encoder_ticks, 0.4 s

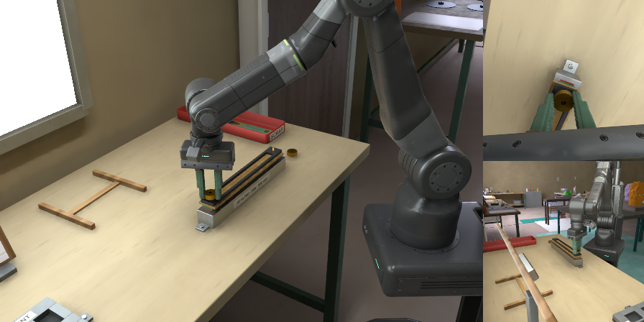R joints -7 34 87 0 60 105, 548 -1 78, 0 0 -100, 99 -14 0, 25. Torso joints 410. Base. Camera 458 975 705, 2 -87 -49, -100 0 -3
1963,2430,3033,2049,2727,3246,25,410,0,0,2048

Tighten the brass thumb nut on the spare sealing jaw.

1963,2429,3034,2049,2728,3259,44,410,0,0,2048
